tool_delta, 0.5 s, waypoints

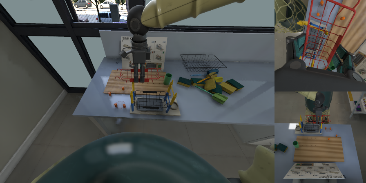R 10 317 392, 2 100 -1, 0 1 100, 87. Camera 575, 0 76 65, 100 0 0

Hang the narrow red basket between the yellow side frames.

R432464506499502504488
